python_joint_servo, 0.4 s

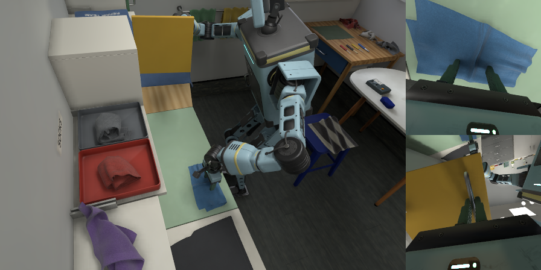R joints 75 47 -39 108 130 -62 -51, 453 -100 390, -10 98 -18, -99 -10 0, 10. L joints 108 75 -123 112 73 -56 -126, 363 421 16, 0 0 -100, 21 -98 0, 60. Torso joints 443. Base. Camera 575 979 1012, -17 -64 -75, -98 15 10
right.servo_j([1.301, 0.813, -0.674, 1.888, 2.271, -1.076, -0.894])
right.gripper.move(0.010)
left.servo_j([1.881, 1.314, -2.149, 1.949, 1.277, -0.981, -2.197])
left.gripper.move(0.060)
torso.move(0.443)
base.move(0.000, 0.000, 0.000)

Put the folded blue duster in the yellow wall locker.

right.servo_j([1.306, 0.808, -0.676, 1.881, 2.269, -1.074, -0.891])
right.gripper.move(0.000)
left.servo_j([1.864, 1.304, -2.149, 1.935, 1.272, -0.964, -2.196])
